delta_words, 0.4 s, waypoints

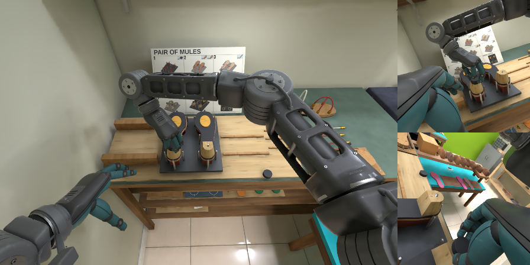R -91 501 368, 3 100 -2, 68 -3 -74, 26, tips 15 26 124, 23 66 125, 6 68 125, -10 41 63. L -166 414 151, 37 91 18, 2 18 -98, 96, tips 15 12 123, 21 -106 124, 4 -106 125, -13 -107 122. Head -46 50. Camera 1521, 0 77 64, 100 0 0

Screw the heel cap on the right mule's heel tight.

R right 1 near 1 cw 46 close 15t502516496i499492498m500492497r500500496 L right 0 E501500
